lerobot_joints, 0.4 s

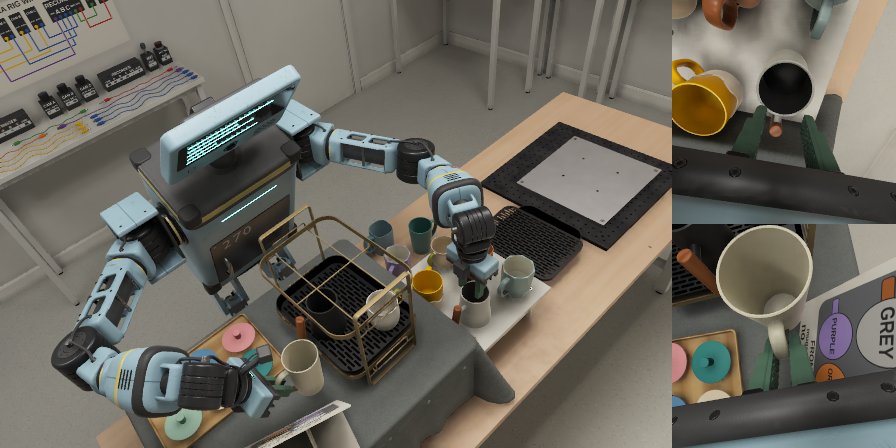R joints 117 48 -82 79 -60 84 -57, 563 -229 352, -1 56 -83, 100 1 0, 12. L joints 109 29 -77 59 -98 99 117, 636 260 256, 0 0 -100, 100 -5 0, 39. Torso joints 446. Base. Camera 1084 -351 1237, -61 38 -69, 65 74 -16
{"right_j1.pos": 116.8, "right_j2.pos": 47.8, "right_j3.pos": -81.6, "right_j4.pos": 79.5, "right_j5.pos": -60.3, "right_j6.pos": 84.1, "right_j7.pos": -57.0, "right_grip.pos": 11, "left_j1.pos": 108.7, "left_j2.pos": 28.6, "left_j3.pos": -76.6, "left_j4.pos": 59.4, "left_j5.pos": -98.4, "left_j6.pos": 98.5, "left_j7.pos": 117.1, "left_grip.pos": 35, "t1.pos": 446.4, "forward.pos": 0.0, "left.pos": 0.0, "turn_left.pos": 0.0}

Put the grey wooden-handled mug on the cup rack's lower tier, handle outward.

{"right_j1.pos": 116.9, "right_j2.pos": 47.8, "right_j3.pos": -81.5, "right_j4.pos": 79.5, "right_j5.pos": -60.3, "right_j6.pos": 84.1, "right_j7.pos": -56.9, "right_grip.pos": 0, "left_j1.pos": 104.8, "left_j2.pos": 25.5, "left_j3.pos": -77.7, "left_j4.pos": 61.3, "left_j5.pos": -100.0, "left_j6.pos": 94.7, "left_j7.pos": 122.5, "left_grip.pos": 35, "t1.pos": 446.4, "forward.pos": -0.1, "left.pos": 0.2, "turn_left.pos": 0.0}
